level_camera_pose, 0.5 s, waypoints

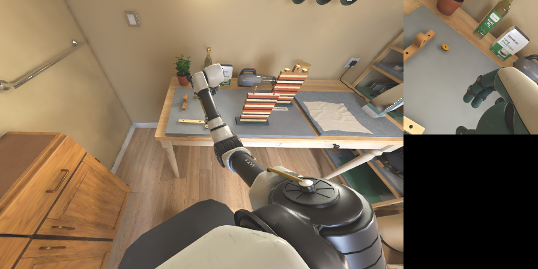R 43 463 634, 0 100 1, 3 -1 100, 34, tips 15 22 124, 24 72 125, 6 72 125, -10 40 66, -21 39 59. Base. Head -29 49. Camera 666, 1 78 63, 100 -2 0
R511616409500600501503499600034t500500500i500500500m500500500r500500500l500500500 B500500500 E500500

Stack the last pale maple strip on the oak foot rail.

R482648406500600500505500600034r500500499
